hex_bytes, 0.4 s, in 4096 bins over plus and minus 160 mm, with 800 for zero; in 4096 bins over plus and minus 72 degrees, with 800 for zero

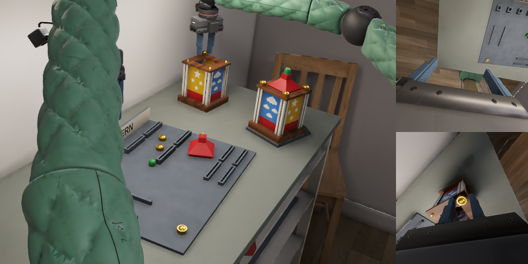R 68 542 1577, 0 100 0, 82 0 57, 33. L -144 369 664, 0 100 0, 52 0 85, 110. Base. Camera 709, 4 48 87, 100 -8 0

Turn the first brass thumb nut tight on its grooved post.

80580880780180A2C3B2F802804800800800800000800800800
